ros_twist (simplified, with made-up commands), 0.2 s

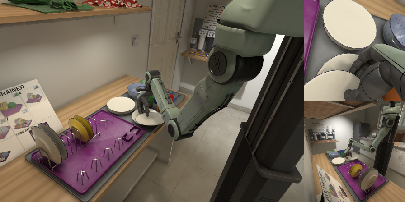R 384 -417 43, -24 30 -93, 58 -72 -38, 42, tips 19 26 149, 31 87 150, 8 88 150, -13 48 79. Base. Camera 243 544 726, 9 -85 -52, -98 -16 9

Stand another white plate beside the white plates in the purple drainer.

twist: {linear: {x: -0.002, y: 0.005, z: 0.002}, angular: {x: 0.06, y: 0.05, z: 0.00}}
gripper: {position: 0.042}
thumb: {thumb_x: 0.000, thumb_y: 0.000, thumb_z: 0.000}
index: {index_x: 0.000, index_y: 0.000, index_z: 0.000}
middle: {middle_x: 0.000, middle_y: 0.000, middle_z: 0.000}
ring: {ring_x: 0.000, ring_y: 0.000, ring_z: 0.000}
cmd_vel: {linear: {x: 0.000, y: 0.000}, angular: {z: 0.00}}
